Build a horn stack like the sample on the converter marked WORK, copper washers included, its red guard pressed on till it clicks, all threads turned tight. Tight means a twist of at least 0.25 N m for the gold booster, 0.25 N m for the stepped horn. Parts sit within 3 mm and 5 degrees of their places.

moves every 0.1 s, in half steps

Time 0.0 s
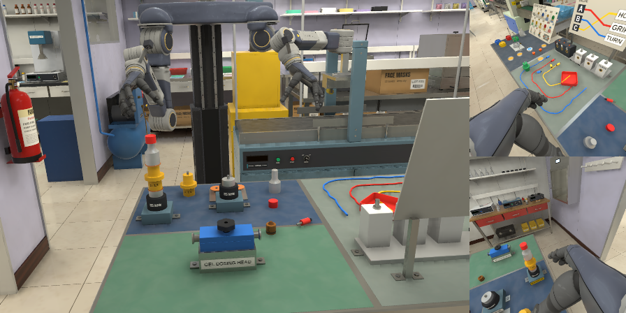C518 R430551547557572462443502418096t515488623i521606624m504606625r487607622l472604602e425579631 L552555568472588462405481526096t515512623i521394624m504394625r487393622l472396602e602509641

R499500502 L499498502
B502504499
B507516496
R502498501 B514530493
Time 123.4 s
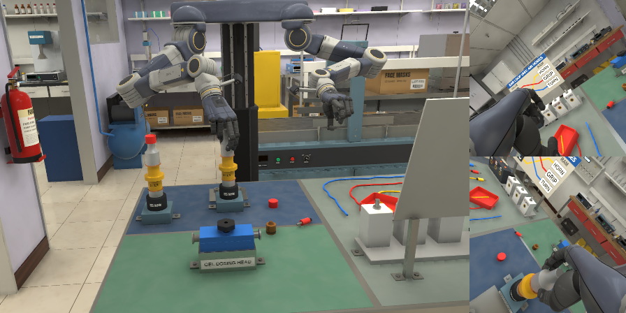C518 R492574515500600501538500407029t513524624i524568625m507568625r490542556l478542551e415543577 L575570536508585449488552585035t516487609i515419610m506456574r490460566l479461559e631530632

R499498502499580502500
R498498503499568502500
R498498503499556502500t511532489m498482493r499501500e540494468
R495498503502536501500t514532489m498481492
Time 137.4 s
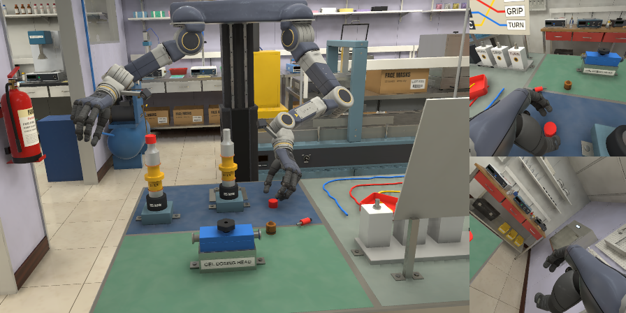C518 R401561490477586454499453412048t515515624i524578626m506578625r490540566l478539560e390537612 L524612514453583468444500583045t515483625i524423625m506423625r490460566l478461560e592562604

R420518483488498506500
R440530489489498504500
R471536495492500504500
R494536501
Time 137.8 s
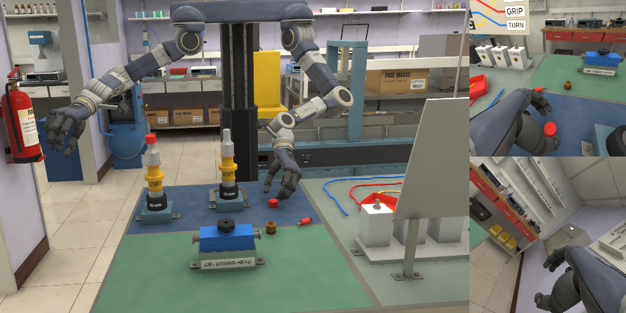C518 R387568487474581448501446416048t515515624i524578626m506578625r490540566l478539560e391539614 L524612514453583468444500583045t515483625i524423625m506423625r490460566l478461560e593562604

R503522502499500502500
hold
hold
hold
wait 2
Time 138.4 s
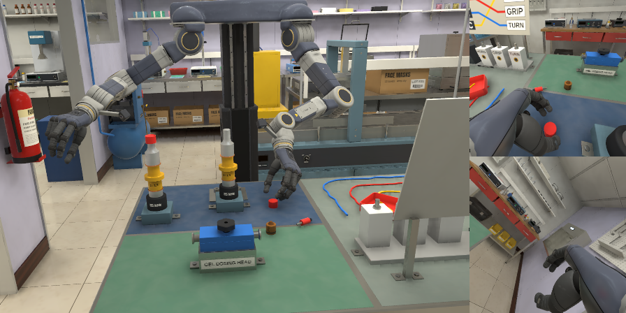C518 R387571487474581447502446416048t515515624i524578626m506578625r490540566l478539560e392541614 L524612514453583468444500583045t515483625i524423625m506423625r490460566l478461560e593562604

R503496502 L503500502
R503494502
R503496502
hold
hold
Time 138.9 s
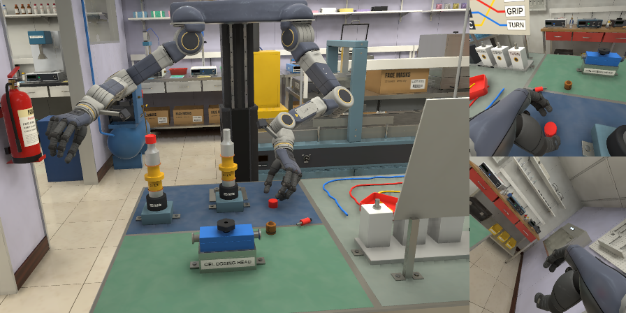C518 R387570487474581447502446416048t515515624i524578626m506578625r490540566l478539560e392541614 L525612514453583468444500583045t515483625i524423625m506423625r490460566l478461560e593562604

L503516502t500497500i500503500m500503500
L503530502t500494499i500502500m500502499l500500499
L502528504t500498500i500502500m500502500
L500520503
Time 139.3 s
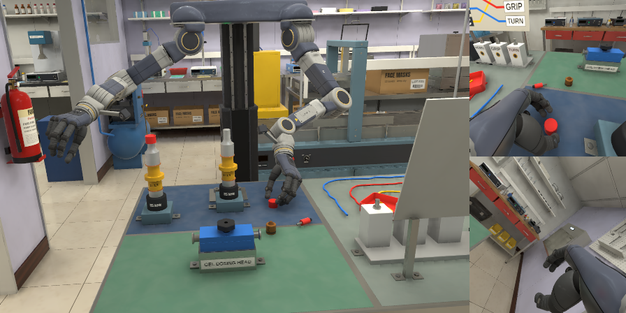C518 R387570487474581447502446416048t515515624i524578626m506578625r490540566l478539560e392541614 L525617514453583468444500583038t515479624i524425625m506426625r490460566l478461559e591564605

L502512501l501500500
hold
hold
L502498504t500495500i500503500m500504500
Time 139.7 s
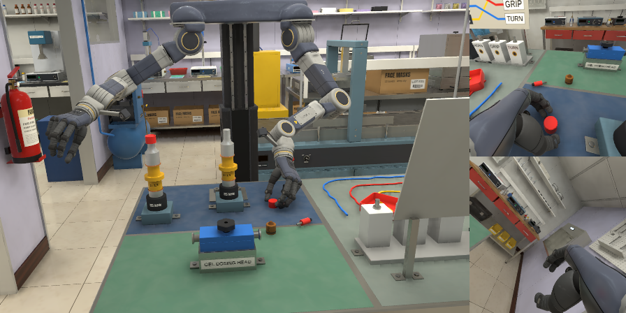C518 R387570487474581447502446416048t515515624i524578626m506578625r490540566l478539560e392541614 L525618514453583468444500583039t515480625i524426625m506426625r490460566l479461559e591564606

Lt500494500i500504500m500505500
Lt500494500i500504500m500505500
Lt500495500i500504500m500505500
Lt500495500i500504500m500505500
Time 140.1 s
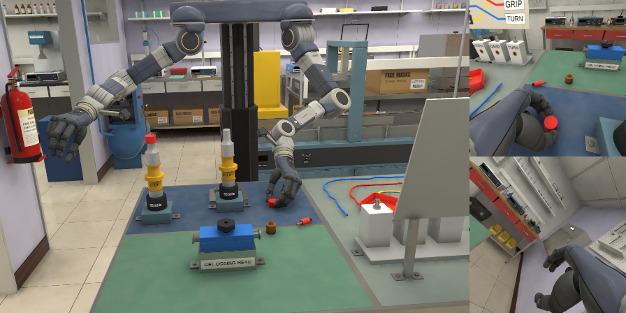C518 R387570487474581447502446416048t515515624i524578626m506578625r490540566l478539560e392541614 L525618514453583468444500583026t515473625i524431625m506433625r490460566l479461559e591564606

Lt500495500i500504500m500505500
Lt500500499i500504501m501500500
Lt500496499i500501500m500502499
Lt501489497i499503499m500505498r500500499l500500499
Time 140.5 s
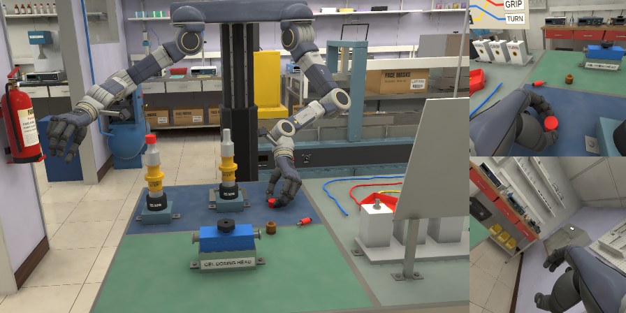C518 R387570487474581447502446416048t515515624i524578626m506578625r490540566l478539560e392541614 L525618514453583468444500583024t515472625i524433626m506434625r490460566l479461559e591564606

Lt502482495i499505498m500508497r500500497l500500497
L502496501t502482495i499508498m500509497
L502484501t501483495r500500497l501500497
L502468501r500500497e510488490
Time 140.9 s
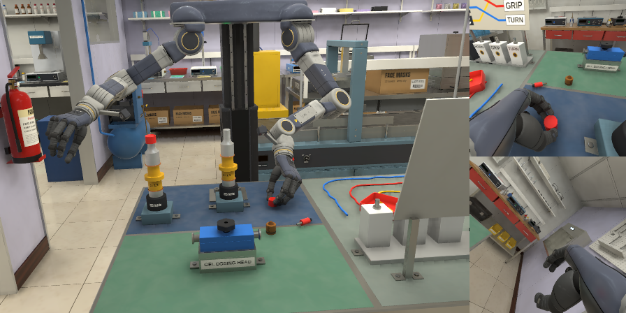C518 R387570487474581447502446416048t515515624i524578626m506578625r490540566l478539560e392541614 L525616514453583468444500583022t515470624i524434625m507434625r490460562l479461556e591564606

L502448501500502500500l501499498e520480485
L503430502500506500500r500500497l500500498e524476483
L502412501501508498500e527470478
L499402502501508498500r500499497l500500498e525464471
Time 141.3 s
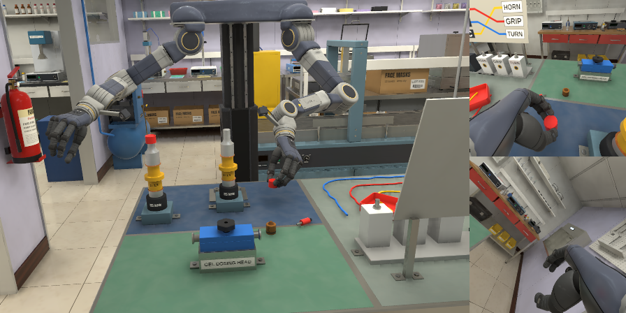C518 R387570487474581447502446416048t515515624i524578626m506578625r490540566l478539560e392541614 L525599514453583471448500585021t515470624i524434625m507434625r491460559l479461554e596559602

L490398503501508498500e520460465
L480398502498510499500e509458459
L465404503498510499500r499499498l500499499e497458452
L455410503501510498500e483458446
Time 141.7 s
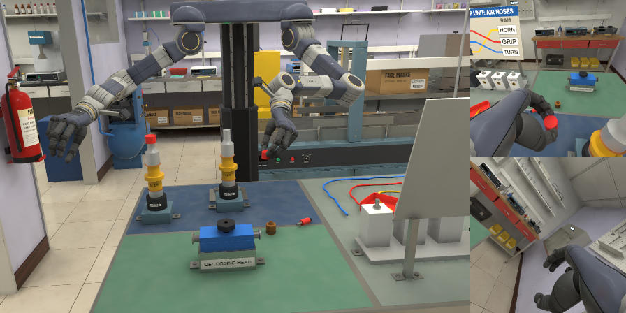C518 R387570487474581447502446416048t515515624i524578626m506578625r490540566l478539560e392541614 L519578514452584474454501589021t515470624i524434625m507434625r490458557l479460552e598550593

L441416504501510498500e469458443
L431424504500508500500i499508497r500498499l500499499e457456441
L428428505500508500500e450456443
L428432505498508499500e445456447
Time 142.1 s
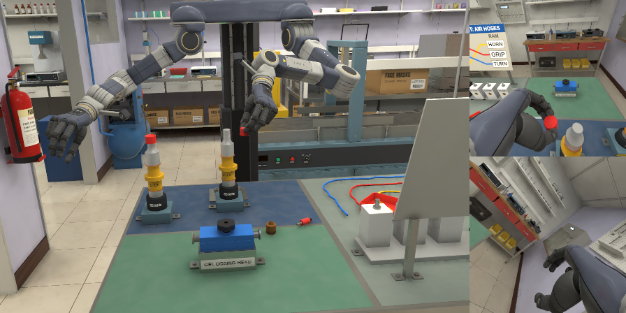C518 R387571487474581447502446416048t515515624i524578626m506578625r490540566l478539560e392541614 L503561514451584478460501592021t515470624i524434625m507434625r490457556l478459551e590540581

L429438506498508499500
L438452505500508500500
L464486504500506500500
L490518503
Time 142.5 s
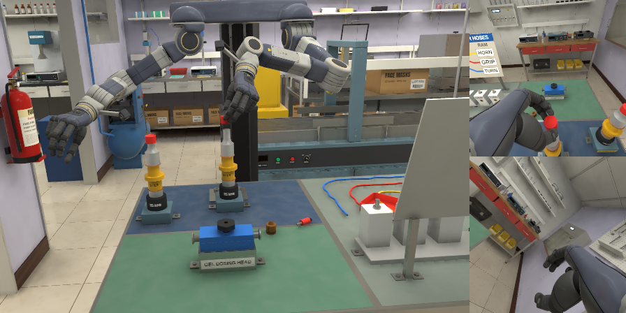C518 R387571487474581447502446416048t515515624i524578626m506578625r490540566l478539560e392542614 L492555515451585480464501593021t515470624i524434625m507434625r490457556l478459551e580534574

L502520501
L503506502500500500500
hold
hold
